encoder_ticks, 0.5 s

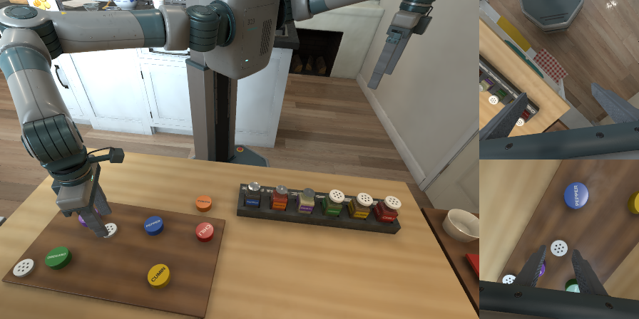R joints 78 113 -92 101 -88 76 -68, 253 -752 57, 0 0 -100, 83 -56 0, 52. L joints 111 12 -89 86 -69 97 -105, 586 -17 318, 0 0 -100, 0 100 0, 128. Torso joints 616. Base. Camera 704 -799 593, -45 58 -68, 75 65 5
2931,3331,1000,3193,1049,2908,1269,52,3316,2188,1033,3023,1258,3148,850,128,616,0,0,2048

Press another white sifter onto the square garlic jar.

2921,3318,956,3185,1042,2854,1272,52,3316,2188,1033,3023,1258,3148,850,128,616,0,0,2048
